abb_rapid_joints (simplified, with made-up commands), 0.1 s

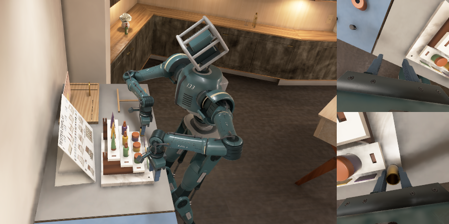R joints 60 35 -85 129 59 -97 106, 306 -93 31, 8 -2 -100, -25 -97 0, 31. L joints 110 69 -113 109 95 -84 38, 419 342 149, 0 0 -100, 0 -100 0, 54. Torso joints 438. Base. Camera 860 1216 1188, -39 -72 -58, -91 41 10
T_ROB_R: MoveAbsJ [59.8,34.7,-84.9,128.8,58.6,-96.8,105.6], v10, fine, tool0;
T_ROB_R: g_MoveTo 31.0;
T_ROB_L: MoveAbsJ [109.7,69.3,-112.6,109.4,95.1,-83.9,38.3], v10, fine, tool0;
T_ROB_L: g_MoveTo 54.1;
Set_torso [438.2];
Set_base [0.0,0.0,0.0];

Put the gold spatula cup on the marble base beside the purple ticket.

T_ROB_R: MoveAbsJ [59.4,34.6,-85.3,129.0,58.0,-96.7,106.0], v30, fine, tool0;
T_ROB_R: g_MoveTo 0.0;
